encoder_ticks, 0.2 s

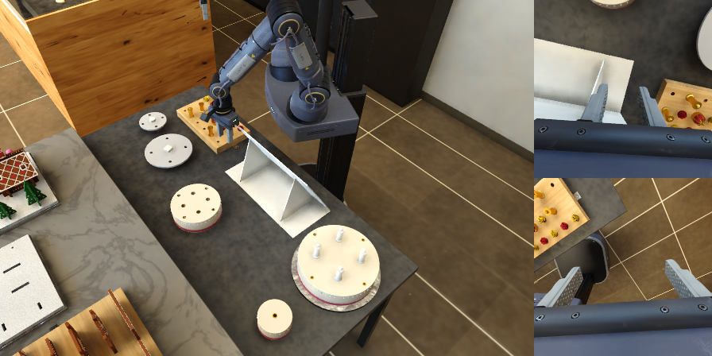R joints 23 5 1 93 -19 75 -18, 375 -423 393, 0 0 -100, 0 -100 0, 110. L joints -14 25 -16 117 -21 40 50, 396 221 225, 0 0 -100, 56 -83 0, 39. Torso joints 587. Base. Camera 499 1327 1235, -15 -65 -75, -97 23 0
2314,2108,2060,3108,1828,2896,1840,110,1893,2334,1869,3380,1804,2506,2618,39,587,0,0,2048

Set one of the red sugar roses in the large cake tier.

2314,2108,2060,3108,1828,2896,1840,110,1818,2390,1886,3356,1822,2504,2712,39,587,0,0,2048
